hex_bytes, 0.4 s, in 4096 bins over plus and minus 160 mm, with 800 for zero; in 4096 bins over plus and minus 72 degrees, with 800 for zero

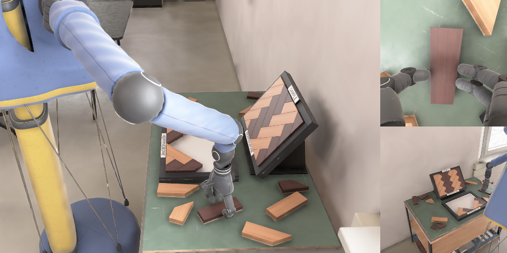R 108 1057 1043, 0 100 0, -43 0 91, 48, tips 0 -36 158, 15 35 160, -15 35 160. Base. Camera 1094, 0 55 83, 100 0 0

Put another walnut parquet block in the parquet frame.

80680B80B800800800CBC8008367F98007BE8018007BE801800800800
